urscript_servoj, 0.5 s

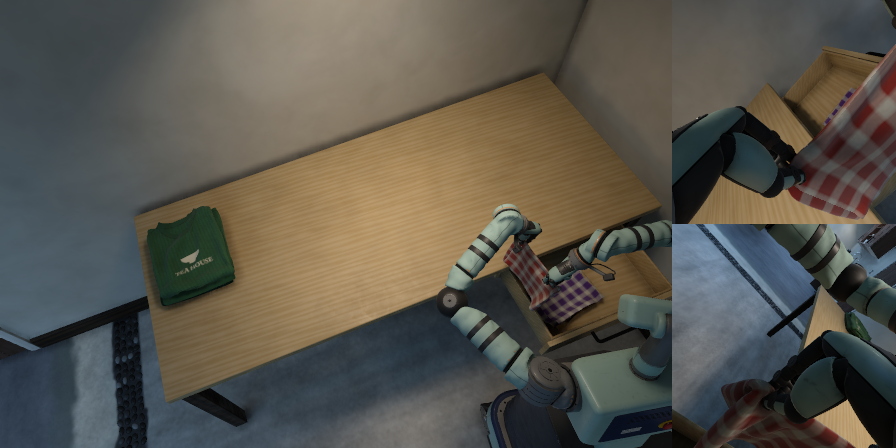R joints 107 42 -63 111 124 -71 17, 387 77 997, 0 2 -100, -11 99 2, 0, tips 11 24 104, 17 35 103, 4 36 104. L joints 88 56 -45 93 132 -92 4, 547 96 997, 0 -2 -100, -17 99 -2, 1, tips 12 -25 104, 18 -38 104, 4 -38 105. Torso joints 151. Base. Camera -93 690 2394, 51 0 -86, -16 -98 -9
servoj([1.8664, 0.7377, -1.0938, 1.9455, 2.1656, -1.2453, 0.2983]) # right
rq_move(255) # right
set_thumb([0.011, 0.024, 0.104]) # right
set_index([0.017, 0.035, 0.103]) # right
set_middle([0.004, 0.036, 0.104]) # right
servoj([1.5418, 0.9830, -0.7786, 1.6312, 2.3046, -1.6071, 0.0623]) # left
rq_move(253) # left
set_thumb([0.012, -0.025, 0.104]) # left
set_index([0.018, -0.038, 0.104]) # left
set_middle([0.004, -0.038, 0.105]) # left
set_torso([0.151])
set_base([0.000, 0.000, 0.0000])

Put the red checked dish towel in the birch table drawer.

servoj([1.9029, 0.6345, -1.1463, 1.9765, 2.0315, -1.1750, 0.4387]) # right
set_thumb([0.017, 0.054, 0.091]) # right
set_index([0.014, 0.020, 0.094]) # right
set_middle([0.005, 0.028, 0.099]) # right
servoj([1.4277, 1.1100, -0.7270, 1.7908, 2.3254, -1.5682, 0.0421]) # left
rq_move(255) # left
set_thumb([0.016, -0.057, 0.090]) # left
set_index([0.015, -0.019, 0.093]) # left
set_middle([0.005, -0.028, 0.100]) # left
set_base([0.000, 0.000, -0.0001])
